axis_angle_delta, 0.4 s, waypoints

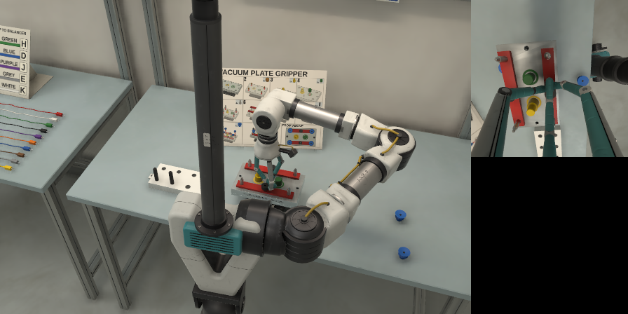R 399 -68 114, 0 -1 -100, -77 64 0, 24, tips 0 -13 197, 12 -5 198, 25 -14 186. Base. Camera -662 -225 1246, 71 17 -68, 22 -98 -2

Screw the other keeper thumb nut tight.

position: 0.0 0.4 0.0; rotation: 0.01 0.00 1.00 39.3; gripper: 1.0; thumb: 0.0 0.2 -0.1; index: -0.2 0.2 -0.1; middle: -0.3 0.1 0.1
base: 0.0 0.0 0.0
